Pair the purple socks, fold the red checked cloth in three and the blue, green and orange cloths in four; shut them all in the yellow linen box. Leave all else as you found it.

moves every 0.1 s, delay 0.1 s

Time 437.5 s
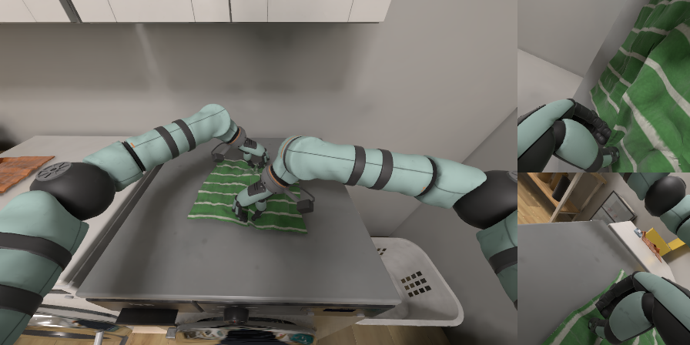C542 R497590311497600500400497496010t513530604i517552605m504553605e590549289 L500590361502597524400503495012t512471604i518448604m504445605e432549295 E500524

Rt500495502i500501501m500499501 L499503500t502488496m500505498
Rt500501500i500499500m500499500 Lt501491497i500506499
R501502499t500507498i499495499m500497499 Lm500503499
Rt500509497i499493498m500496498 L499503499t501493498
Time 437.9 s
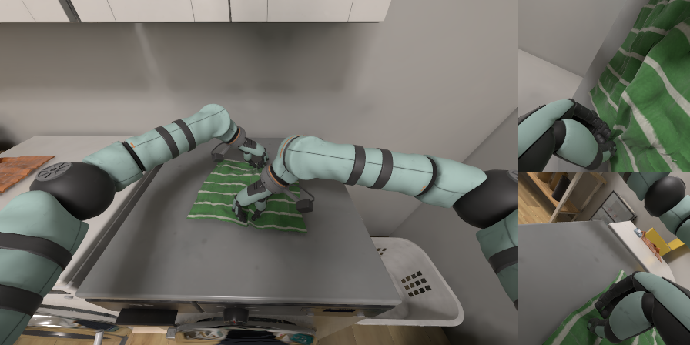C542 R497590311497600500400497496010t513529604i518552605m504552606e590548289 L500590361502597524400503496002t513464602i518451603m503449604e432549295 E500524

Rt500506498i500495499m500497499 Li499505498
Rt501508497i500495498m500497499 Lt501492497i499506498m500503499
Rt501508497i500494498m500497499 Lm500504499
Rt501509497
R500502500i500494498m500497499
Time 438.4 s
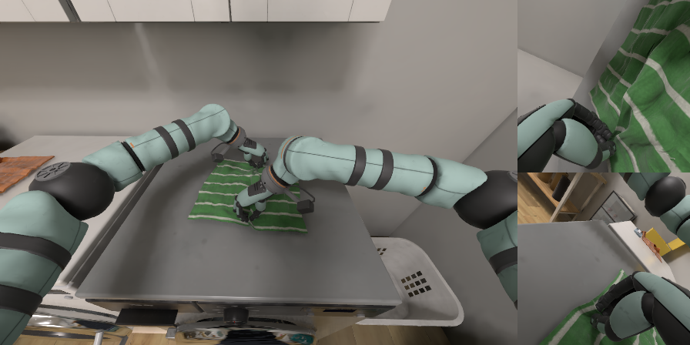C542 R497590311497600500400497496000t513536602i517547604m504548604e590549289 L500590361502597524400503496000t513464602i517452604m503450604e432549294 E500524

Rt501509496i500493497 Lt501492497
hold
Rt501510496
Ri499493498
hold
hold
Rm500497499
hold
Ri500493497
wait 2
R500500499 L500501500
R500497499 L500498500
R500494500 L499495499
R500492499 L499492498
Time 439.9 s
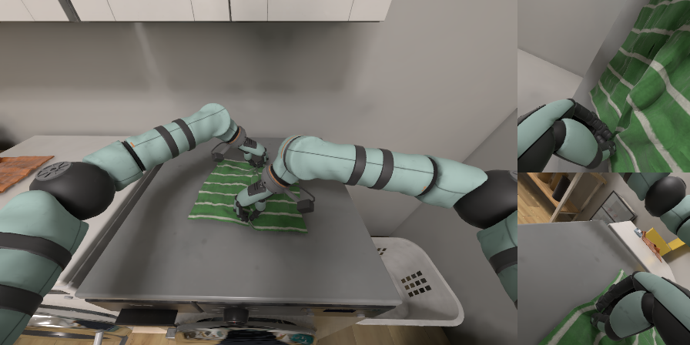C542 R497590311497600500400497496000t514536602i518547604m503547604e590548288 L500590361502597524400503496000t513464602i517452604m503451604e432548294 E500524

R500491498 L500491497t501498499i501503499m500500501
R500491498 L500491497t500501500i501501500m500499501
R500491499 L500491498
R500492499 L500492499
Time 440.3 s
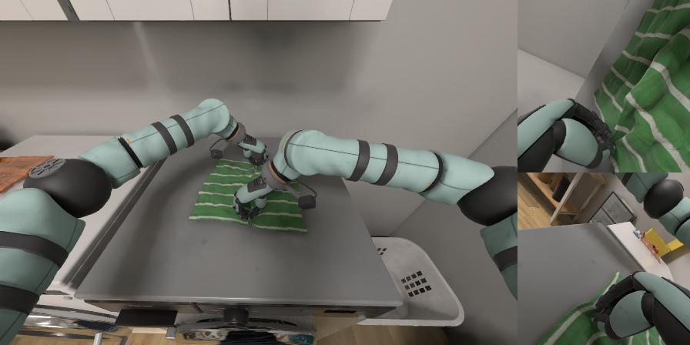C542 R497587310497600500400497496000t514536602i518547604m503546604e590546288 L500587361501597524400503496000t513464602i518452604m503452604e431547294 E500524

R500489499 L500489499501500499500t500499500
R500485499499500498500 L500485498503500499500i500501500
R499482499499500497500 L499482497504500499500
R499482499499500497500 L499482497503500498500
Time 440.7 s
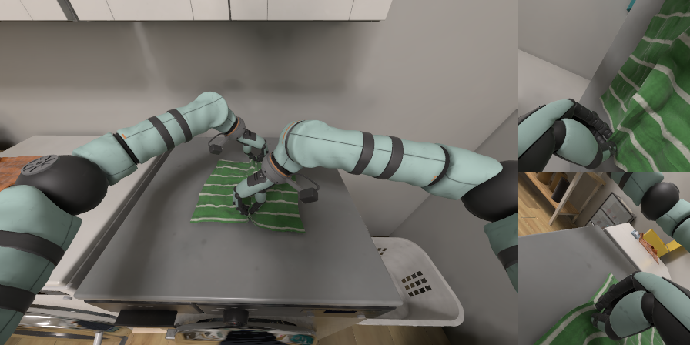C542 R497582310498600499400498496000t514536602i518547604m503546604e589543288 L500583361502597526400504496000t513464602i518452604m503451604e430545293 E500524

R500482499498500497500 L500482498503500498500i500502500
R500482500498500498500 L501483498504500499500
R500483499499500498500 L500483498504500499500
R500482499499500497500 L499482498503500499500
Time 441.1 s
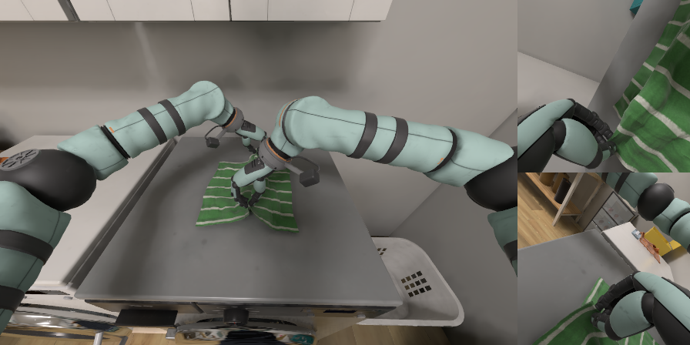C542 R497575310502600497400502496000t514536602i518547604m503546604e587538289 L500575360504595531400506496000t513465602i518452604m503451604e428542293 E500524

R500482499499500497500 L499481498503500498500t500498500m500501500e499492499
R500482499499500497500 L500482498504500498500
R500480499499500497500 L500481498504500498500
R500478499498500497500 L500478498504500497500i499502499
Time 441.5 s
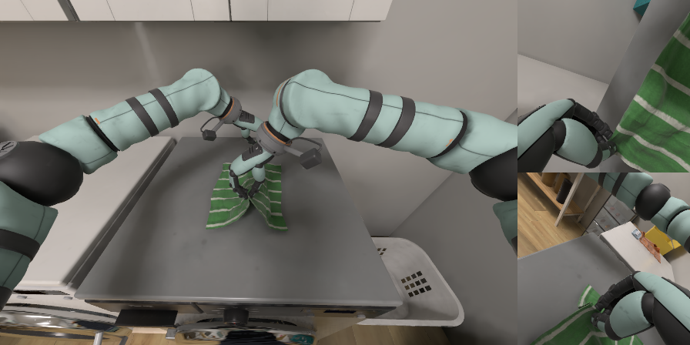C542 R498567311506600495400506496000t514536602i518547604m503546604e585532289 L500568360507593536400509496000t513464603i518452605m503452604e426538292 E500524

R500477499498500497500 L501477497505500497500t500498499i499503499m500501500
R500477499498501496500 L500477497505500497500
R501477499499501496500 L500476498504499496500i500503499
R501477499499500497500 L500476498504499496500
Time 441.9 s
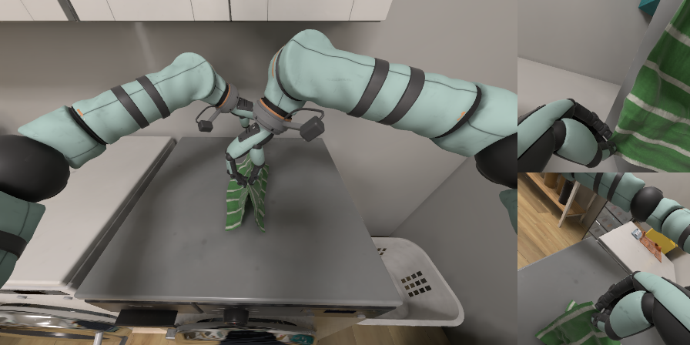C542 R498558310511599492401511496000t514536602i518547604m503546604e581526288 L500558360511590543401513497000t513464603i517452605m503453604e424535291 E500524

R501476499498500497500 L500477498505500497500
R500477499498500497500 L500478498505500497500
R500484499499500497500 L501484498503499497500
R500492499 L501492498
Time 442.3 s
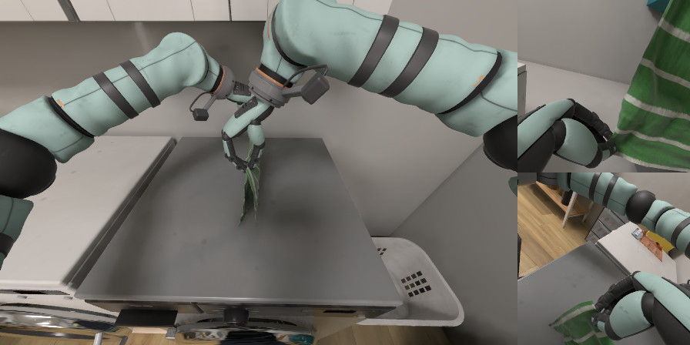C542 R498548310516598490401516496000t514536602i518547604m503546604e577519287 L501548360515586549402519497000t513465603i517452604m503453604e422532290 E500524

hold
R501499499 L500499499
hold
hold
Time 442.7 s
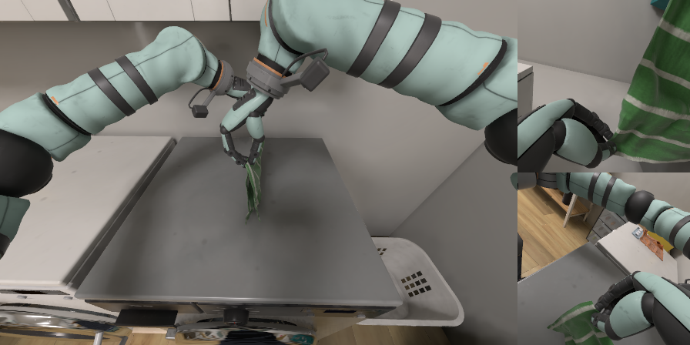C542 R498546311517598489402517496000t514536602i518547604m503546604e576518287 L501547360516585549402520497000t513464603i518452604m503453604e422532290 E500524

hold
hold
hold
hold
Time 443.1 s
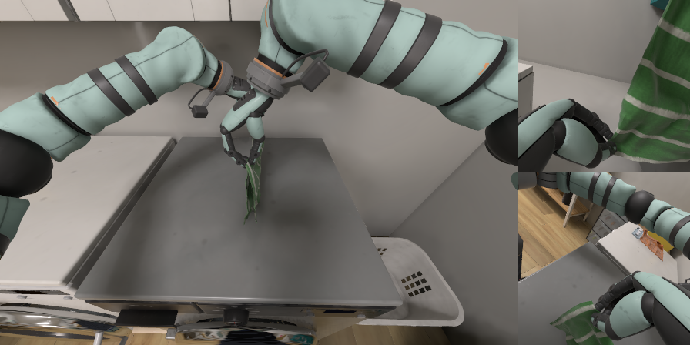C542 R498546311517598489402517496000t514536602i518547604m503546604e576518287 L501547360516585549402520497000t513464603i518452604m503453604e422532290 E500524

hold
hold
hold
hold
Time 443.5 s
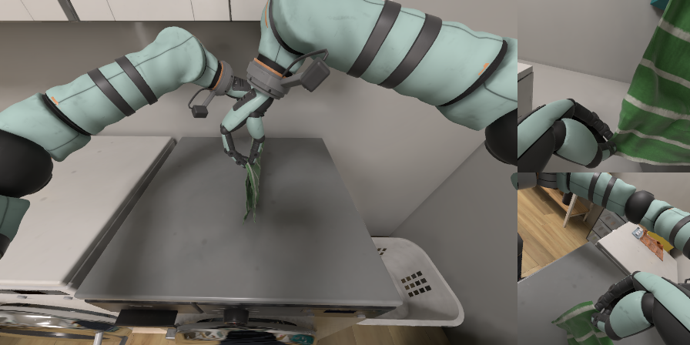C542 R498546311517598489402517496000t514536602i518547604m503546604e576518287 L501547360516585549402520497000t513464603i518452604m503453604e421532290 E500524

hold
hold
hold
hold
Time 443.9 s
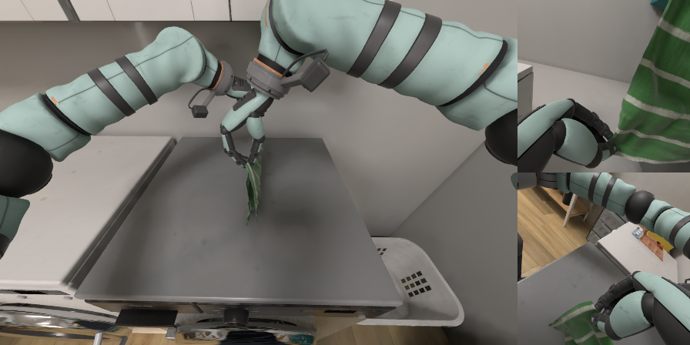C542 R498546311517598489402517496000t514536602i518547604m503546604e576518287 L501547360516585549402520497000t513464603i518452604m503453604e421532290 E500524

hold
hold
hold
R499503498500500497500 L500502499500500498500
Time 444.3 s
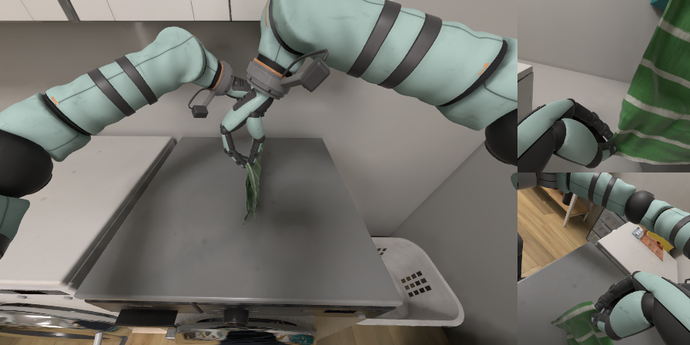C542 R498546311517598489402517496000t514536602i518547604m503546604e576518287 L501547360516585549402520497000t513464603i518452604m503453604e421532290 E500524

R498507497500500493500 L499506499500500495500
R497508497500500491500e486494500 L497507499500500494500
R496509497500500491500 L496506498501501494500
R490508497 L490507498501501496500
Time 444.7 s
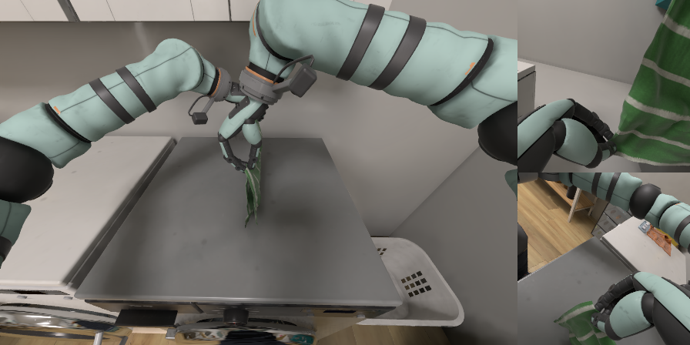C542 R498549310526596489403526496000t514536602i518547604m503546604e573516287 L500549360521585549403526496000t513464603i518452604m503453604e419535290 E500524

R483508499500501498500 L484509499500500498500
R480508499 L480509499e487507496
R479509499501500499500 L479509499
R479510499 L478509499499500499500
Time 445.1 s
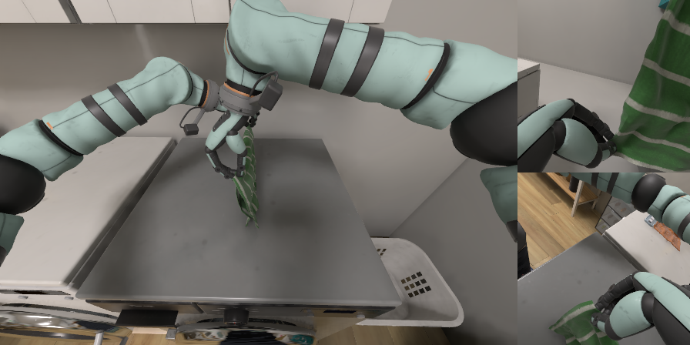C542 R491554310531594488405531496000t514536602i518547604m503546604e565517288 L494554360524583550405530497000t513464603i518452604m503453604e413539288 E500524

R479510498501499499500 L478509499498501499500
R478511499502499499500 L478511499498501499500
R478512499502500499500 L479512499498501499500
R481514499 L481514499498501500500
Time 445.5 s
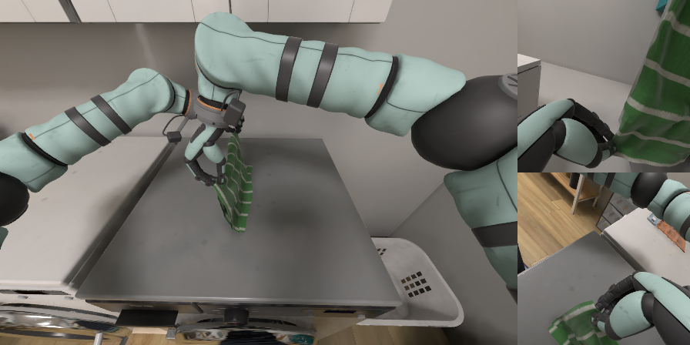C542 R482559310533594490406533496000t514536602i518548604m503546604e555519289 L484559361526584548405531497000t513464603i518452604m503453604e407544285 E500524

R483516499502500500500 L482517499498500500500
R484518499502499500500 L484517499
R484518498502499499500 L484517499499500499500
R484518498 L483518499498501500500
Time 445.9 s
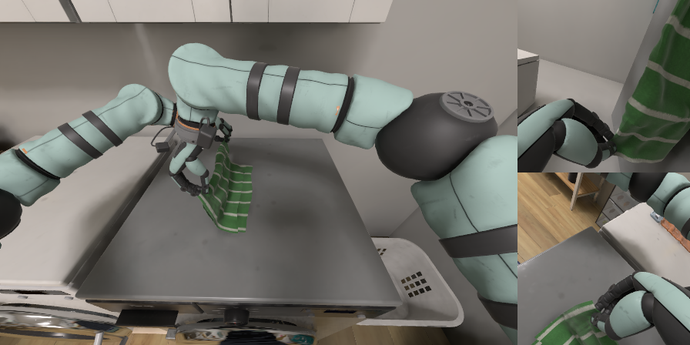C542 R473566310534594492406534496000t514536602i518548604m503546604e547524289 L476566361527585545405532497000t513464603i518452604m503453604e402549282 E500524

R483517499502500500500 L483518499498501500500
R486516499502499500500 L486516500e497509497
R488514498502499500500 L488514499499500499500e498507498
R489513498503499500500 L489513499498500499500
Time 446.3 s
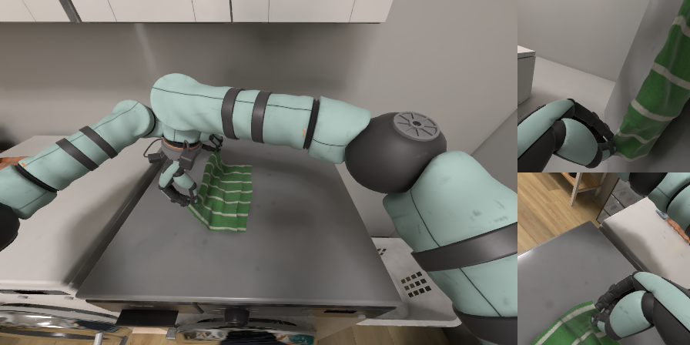C542 R466575310536593495407536496000t514536602i518548604m503546604e540528289 L468575361528586543405533497000t513464603i518452604m503453604e400554280 E500524

R489513498503499499500 L489513499
R488513499502499499500 L489513499499501500500
R489513499502499500500 L488513499499501500500
R491511498 L490510499499500500500
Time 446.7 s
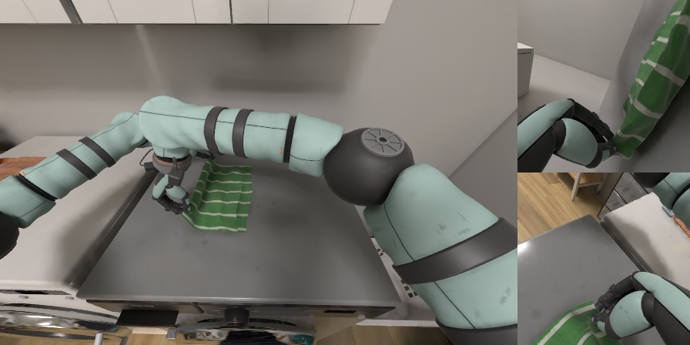C542 R460582311537593498407537496000t514536602i518548604m503546604e533532288 L463582361529586541406534497000t513464603i518452604m503453604e398557279 E500524

R492508498501500500500 L492508499
R493506499 L493506498
R494506498 L494506498
R497503499 L496503499
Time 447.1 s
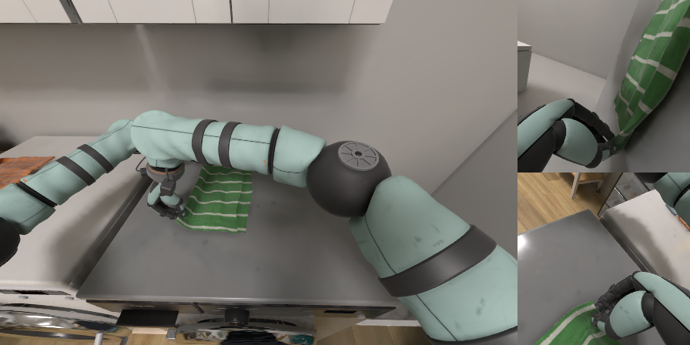C542 R456586311537593499407537496000t514536602i518548604m503546604e529535286 L459586361530587540406534497000t513464603i518452604m503453604e397560278 E500524

R499500499
hold
hold
hold
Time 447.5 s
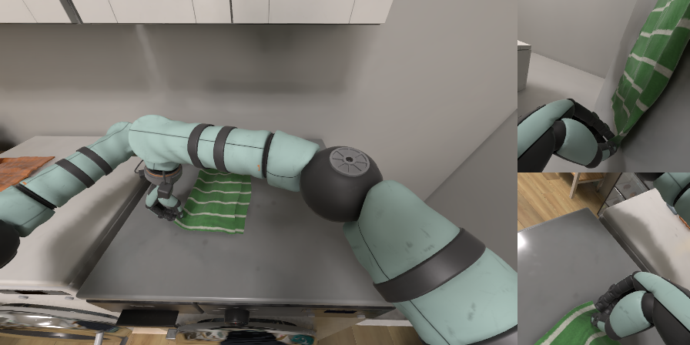C542 R454588311537593499407537496000t514536602i518548604m503546604e527536286 L457588361530587540406534497000t513464603i518452604m503453604e397561277 E500524

hold
R502498499
R503498498 L502497499
hold
R502498499
hold
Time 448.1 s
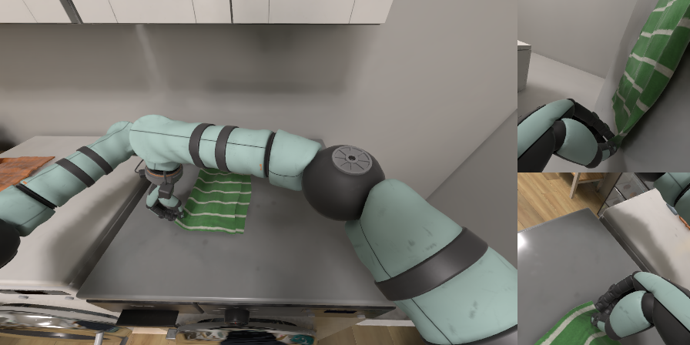C542 R455587311537593499407537496000t514537602i518548604m503546604e528536286 L458587361530587540406534497000t513464603i518452604m503453604e397561277 E500524

hold
R500498498500500501500t500508497i499493498 L499498499
R499498498500500503500t500501500i500498500m500502501 L498498499t500503501i500499500m500498500
R498498499500500503500t499493502i500503501m500505502 L498498498t500508502i500496501m500495501
R498498499500500503500t499491502i500504501m500506502e499500500 L498498498t500508502
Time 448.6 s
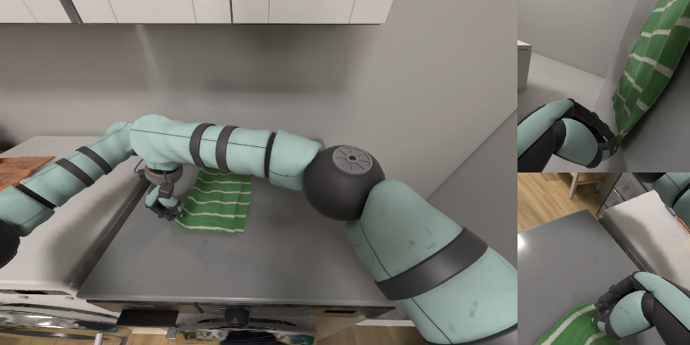C542 R454587311535594499407535496000t514536603i518548605m503546604e528536286 L457587362530587540406534497000t513465603i518452604m503453604e397561277 E500524

R498498498501500503500t499485502i500509501m500508501 L498498499t500511501i500492501m500493501
R499498498501500503500t500494501i500503500m500502500 L498498499t500504500i500498500m500498500
R499497499500500503500t500493500i500506500m500506500 L498497499t500507500i500494500m500494500
R499497499500500503500t500499500i500501500m500501500 L497497498t500502500i500499500m500499500
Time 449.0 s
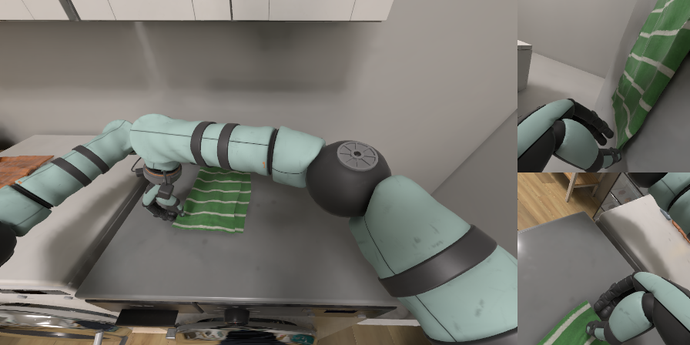C542 R453587310531595500405531496017t513524605i518554606m503554605e529535286 L456587361530587540406534497016t513475604i518446605m503446605e396560277 E500524

R498496499500500504500t500494500i500506500m500507500 L496496498t500507500i500493500m500494500
R496494498500500505500t500498500i500501500m500501500 L496494499t500502500i500498500m500498500
R496493498500500506500t500495500i500505500m500505500 L495493499t500505500i500495500m500495500
R497492499500500506500t500499500i500501500m500501500 L495492498t500502500i500499500m500498500
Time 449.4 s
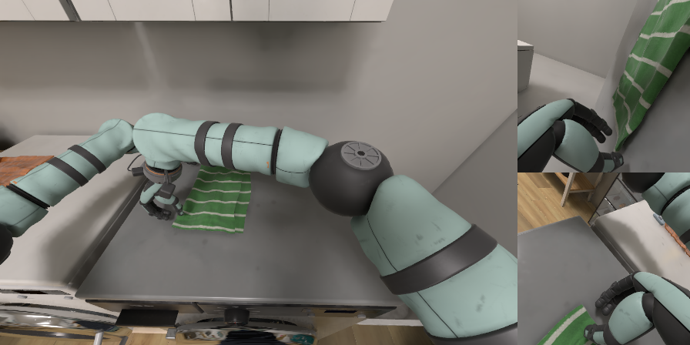C542 R451585310526597500403526496025t513521605i518558605m503558605e530535287 L454586361530587540406534497026t513480604i518441605m503442605e396560276 E500524

R503486498500500506500t500495500i500505500m500505500 L496485495499500504500t500505500i500495500m500495500
R509479498500500507500t500498500i500501500m500501500 L498478492498500508500t500502500i500498500m500498500
R512475497500499507500t500494500i500505500m500505500 L499474490498500510500t500505500i500495500m500495500e500476502
R513476498500501507500t500498500i500501500m500501500 L499475489498500509500t500502500i500498500m500499500e500476501
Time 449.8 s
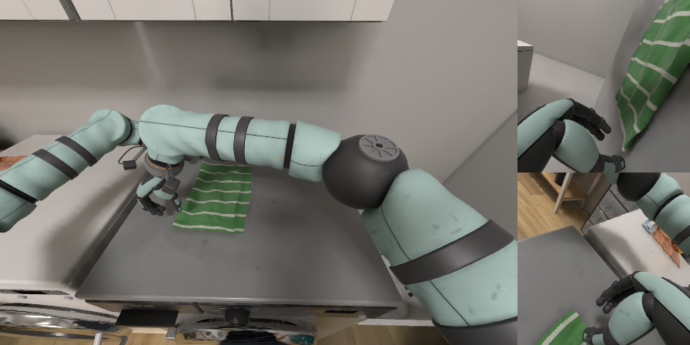C542 R451580310516599500401516496032t512517605i518562606m503562605e536534289 L452580359525589539404528496033t512483604i518438606m503438605e395555276 E500524

R521482501502507504500t500495500i500505500m500505500 L498481488496495506500t500504500i500496500m500496500
R529488504503512502500t500499500i500501500m500501500 L499488488495490503500t500502500i500499500m500499500
R533490505503514501500t500496500i500504500m500504500 L499490488494487502500t500504500i500497500m500497500
R534491506502515501500t500499500i500501500m500501500 L499490488494487502500t500502500
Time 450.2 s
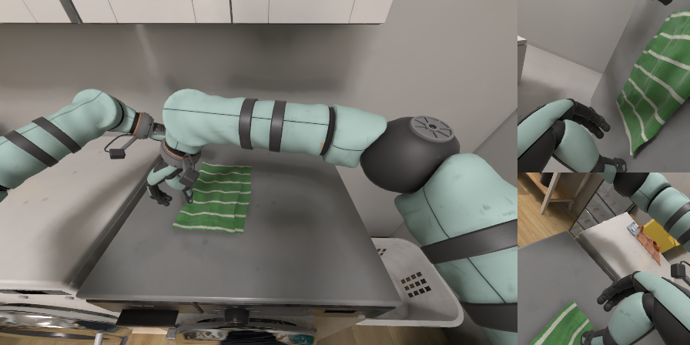C542 R460573311510600502401509506039t512513605i518565606m503565606e549529291 L450573355513593535402518488040t512487604i518434606m503434606e392546274 E500524

R533491506503516501500t500497500i500503500m500503500 L500490487495487501500t501503500i500497500m500497500
R533490505503516501500e529481494 L500489487495487501500
R533490505503515500500t501497500i500503500m500503500 L499489487494487502500t500503500i500498500m500498500
R533490506503515500500 L499490487494487502500i500498500m500498500
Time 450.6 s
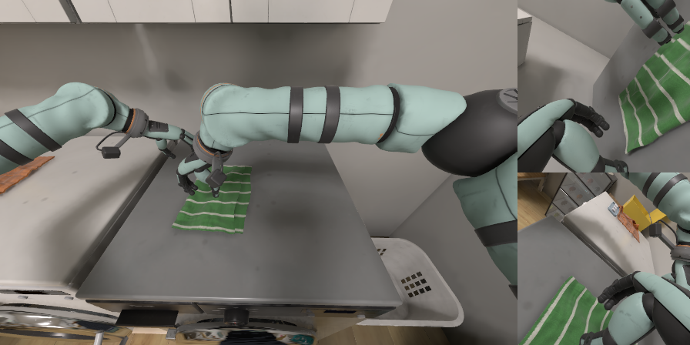C542 R474569314508600504405507530044t512511605i518568606m503568606e564521290 L449569350504596529407514467045t513489604i518432606m503432606e388540269 E500524

R533490506503515500500t500497500i500503500m500503500 L499490488494487501500t500502500i500498500m500498500
R533491505503515501500t500498500 L499490488494487501500t500502500i500498500m500498500
R533491505503515501500t500497500i500502500m500502500 L499490488495487502500t500502500i500498500m500498500
R533491506503515500500t500497500i500502500m500502500 L499490488495488502500t500502500i500498500m500498500
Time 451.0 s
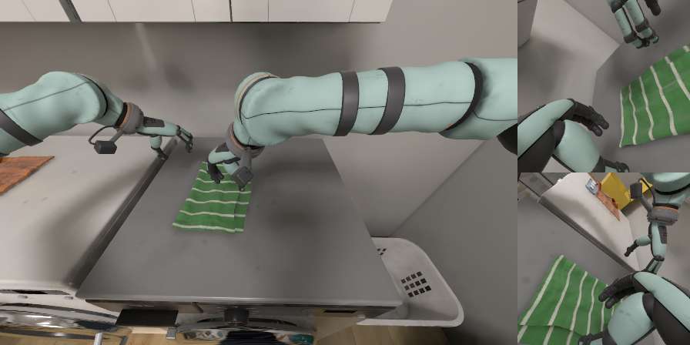C542 R488566317508599507414503551050t513508605i518571606m503571606e577514285 L448566345497598520415508447049t513492604i518430606m503430605e386534266 E500524

R533490506503515500500i500502500m500502500 L499490488494487502500t500502500i500498500m500498500
R530491505503514500500 L499491488494488502500
R518494503502509500500 L500494492497493501500
R506497500 L500497497
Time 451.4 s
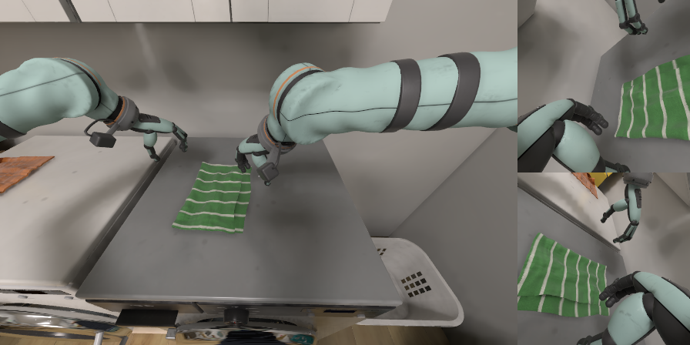C542 R502562320509599510428500569054t513506605i518573606m503573606e586510279 L446562339491599511427501432054t513494604i518428606m503428605e386529264 E500524

hold
R500499499
hold
hold
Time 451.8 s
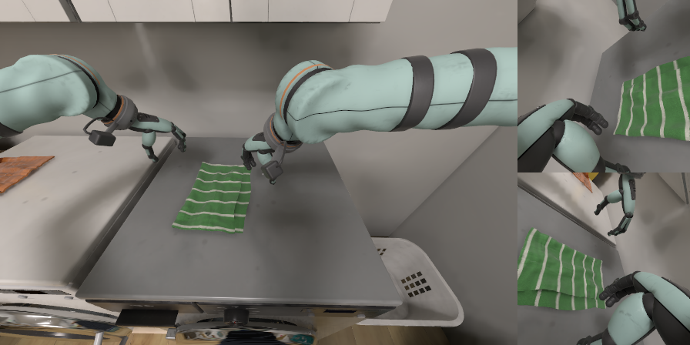C542 R504562321510599510430500571054t513506605i518573606m503573606e587509279 L446562339491599510428500430054t513494604i518427606m503427605e386529264 E500524

R496503502499505504500i500501500m500501500 L503503497498495496500t500501500i500499500m500499500
R491508506497510508500t500499500 L505508496497490493500
R489510507497511509500 L506509496497489492500
R489510507497511508500i500501500m500501500 L506509496497488491500t500501500i500499500m500499500e499501498
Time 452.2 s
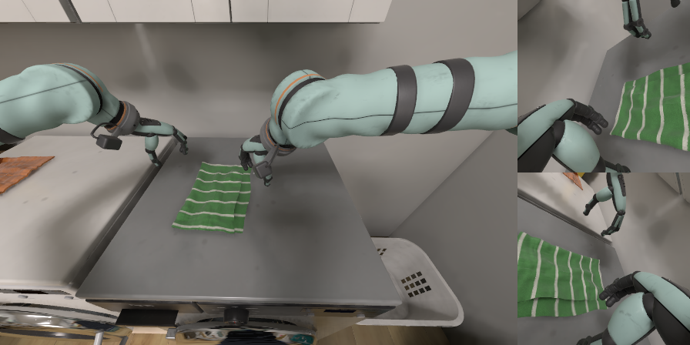C542 R501564323503600506437497578055t513505605i518573606m503574606e586510280 L448565338496600507435503424055t513494604i518427606m503427605e385529263 E500524

R489509507497511509500 L506509496497488491500t500501500
R489509506497511509500t500499500 L506509495497489492500t500502500i500499500m500499500
R490510506497512509500 L506510495496489492500t500501500
R490510507498512509500t500499500i500501500m500501500 L506509496496489491500t500501500i500499500m500499500
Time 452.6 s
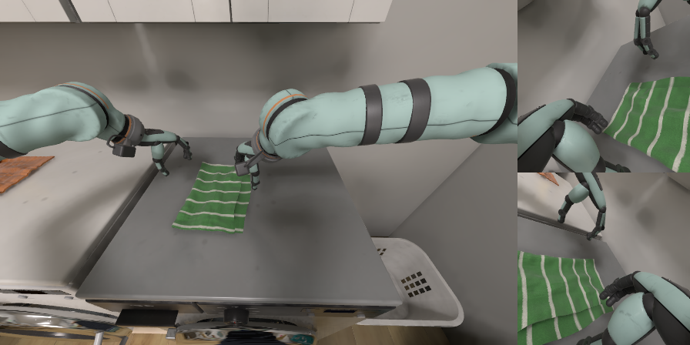C542 R495569326491600502453494588057t513505605i518574606m503574605e582513283 L450569336509600502451506413057t512496604i518426606m503426605e384530262 E500524

R489510507498511509500e489506506 L506509496497489491500
R489510506497511509500t500499500i500501500m500501500e488506506 L506510495497489492500t500501500i500499500m500499500
R490509506497511508500e490511508 L506510495497488492500
R490510506497511508500e490514507 L506510496497489492500
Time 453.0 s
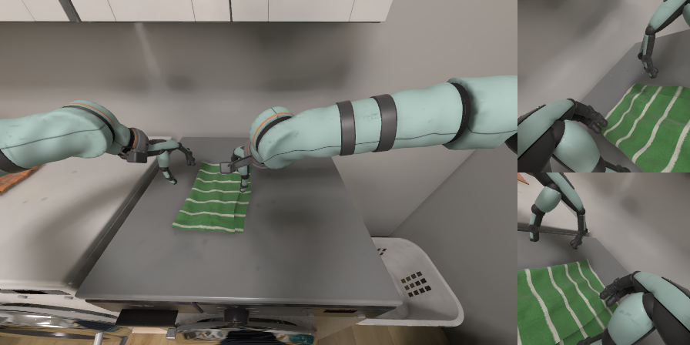C542 R490574329478598500470493595058t513504605i518575606m503575605e577515286 L453574335522598499467507406059t512496604i518425606m503425605e383531261 E500524

R493511505498509505500e489510506 L506511497498492495500
R495513502499506502500 L505512498499494499500
R496513501500504501500 L505513497499495500500
R496515501500504500500 L505515497499496500500
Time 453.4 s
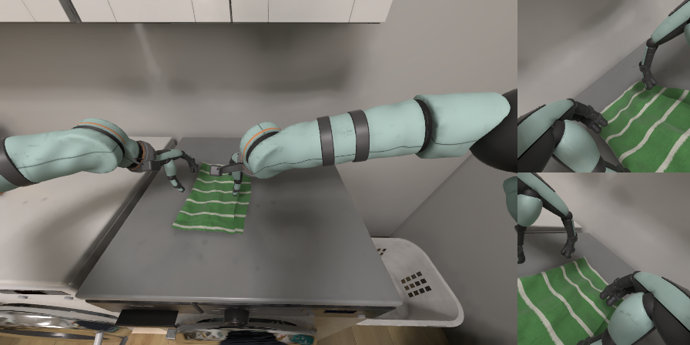C542 R486580331472596500482495598059t513504605i518575606m503575605e573519288 L455580334528596499479505402059t512496605i518425606m503425605e383533261 E500524

R496514501499504500500 L505513498500496500500
R496512501499504500500 L505512498500496500500
R498507500500503500500 L504507498
hold
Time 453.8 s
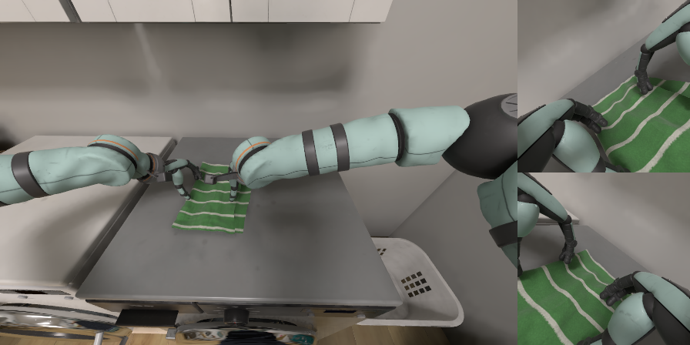C542 R484587332472596501488496599059t513504605i518575606m503575605e569523290 L457587333528596500485505401059t512496605i518425606m503425605e384536263 E500524

hold
hold
R501499499 L500499499
R500502499 L500503499
R500506499 L501506499
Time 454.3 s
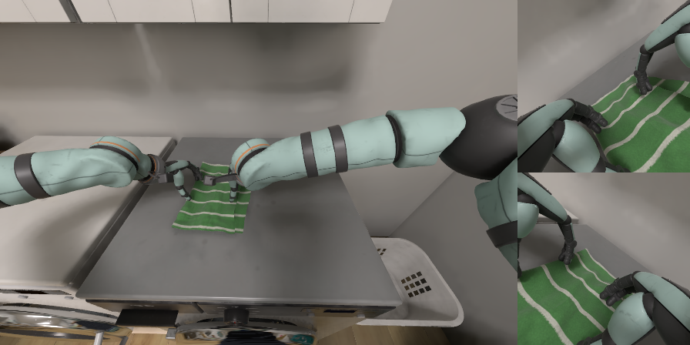C542 R484587332472596501488496599059t513504605i518575606m503575605e568524290 L457587333528596500485505401059t512496605i518425606m503425605e384536263 E500524

R500507499 L502508499
R501506499 L502508499
L502505499
R501500499 L502505499
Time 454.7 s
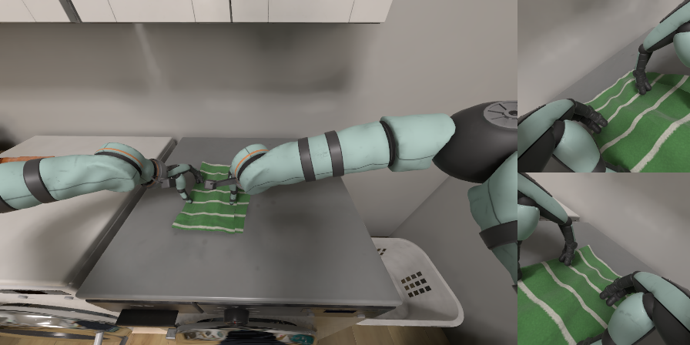C542 R484590333472596501488495599059t513504605i518575606m503575605e568526291 L457590334528596501485505401059t513497604i518425606m503425605e384538264 E500524

Rt500499500 L501504499499499500500
R501501500 L501503499t500501500m501500500
R501502500
Rm500501500 L501502499
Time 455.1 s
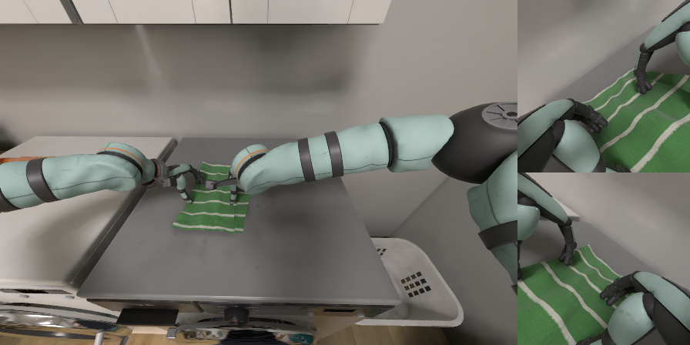C542 R484590333472596501488496599059t513503605i518575606m503575605e568526292 L457590334528596500486504401059t513497604i518425606m504424605e384538265 E500524

R500501499t499499500
Rt499501500i500499500m500499500 Lt499499500i500501500m499502500
Rt500505500i500498500m500498500 Lt500493500i500503500
R501501499t500512500i499494500m500496500 L501501499t500487500i500507500m500504500
Rt500518499i499490500m500493500 Lt500482499i500510500m500506500
Rt500517498i499490499m500493499 Lt500483499i500509500m500507500
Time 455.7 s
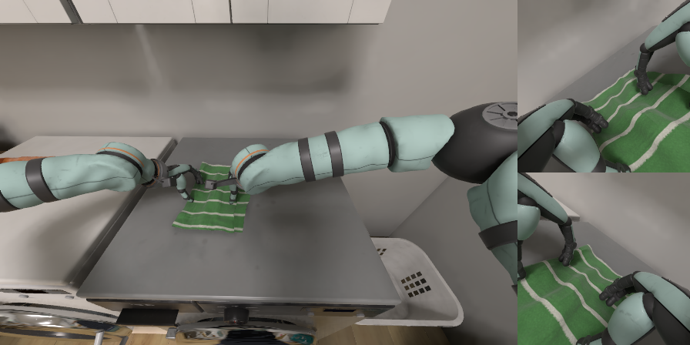C542 R484590333472596501488496599051t514508605i518571606m503574605e568526292 L457590334528596500486504401050t514491604i518429606m504426605e384538265 E500524

Rt500512498i500491499m500492499 L501502500t499490499i500506499m500507500
Rt499506499i500494499m500491500 Li500504499m500508500
Rt499501500 Lt499500500
R500501499t499498501i500499500 L502502498t499501500
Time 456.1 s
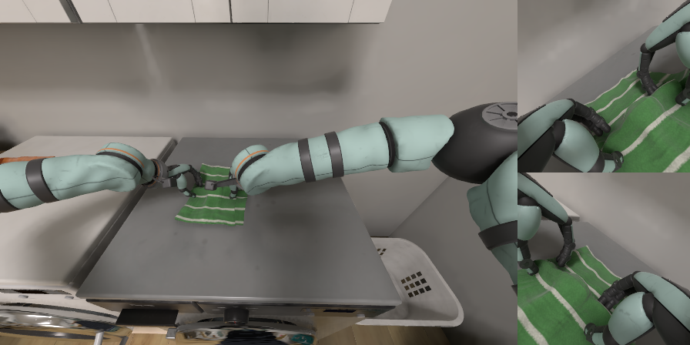C542 R484590333472596501488495599028t514522603i517561605m504565604e568526291 L457590334528596500486505401030t514478603i518438605m504433604e384538265 E500524

Rm500496501 Lt499502501m499504501
R501501499 Lt500503501i500499501
Lt500503501
Rt500498500
Rt500496500i501502500m499501500 Lt499505501i500499500m500500501
Rt500491501i501506501m499506501 Lt499509501i500495500m500496501
